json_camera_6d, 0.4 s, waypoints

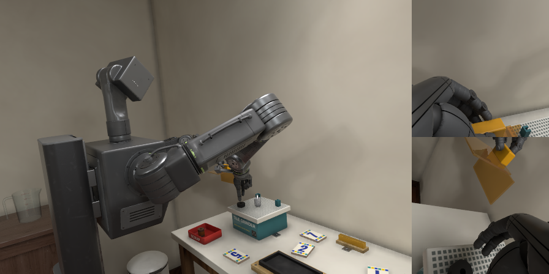R 132 225 1143, 8 99 15, 19 -17 97, 43, tips 13 12 104, 20 67 105, 5 67 105, -8 34 55, -18 33 50. L 83 121 1287, 48 70 -53, -83 16 -53, 11, tips 13 -27 104, 21 -51 105, 5 -51 105, -9 -36 47, -18 -35 43. Base. Camera 1321, -10 -99 -13
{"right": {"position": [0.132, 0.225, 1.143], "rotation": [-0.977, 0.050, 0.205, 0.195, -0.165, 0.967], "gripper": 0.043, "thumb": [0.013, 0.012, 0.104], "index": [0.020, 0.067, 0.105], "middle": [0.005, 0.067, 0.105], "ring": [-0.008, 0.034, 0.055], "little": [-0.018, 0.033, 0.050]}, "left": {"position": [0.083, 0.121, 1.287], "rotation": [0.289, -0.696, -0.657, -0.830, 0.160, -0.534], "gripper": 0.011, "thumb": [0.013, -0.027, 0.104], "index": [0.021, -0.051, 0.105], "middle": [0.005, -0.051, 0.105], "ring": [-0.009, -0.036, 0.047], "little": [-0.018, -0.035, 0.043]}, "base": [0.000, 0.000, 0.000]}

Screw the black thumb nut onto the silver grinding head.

{"right": {"position": [0.133, 0.233, 1.144], "rotation": [-0.982, 0.072, 0.172, 0.160, -0.147, 0.976], "gripper": 0.043, "thumb": [0.013, 0.013, 0.104], "index": [0.020, 0.066, 0.105], "middle": [0.005, 0.066, 0.105], "ring": [-0.008, 0.034, 0.055], "little": [-0.018, 0.033, 0.049]}, "left": {"position": [0.083, 0.121, 1.287], "rotation": [0.289, -0.695, -0.658, -0.830, 0.160, -0.534], "gripper": 0.000, "thumb": [0.015, -0.041, 0.099], "index": [0.019, -0.044, 0.102], "middle": [0.005, -0.045, 0.103], "ring": [-0.009, -0.036, 0.047], "little": [-0.018, -0.035, 0.043]}, "base": [0.000, 0.000, 0.000]}
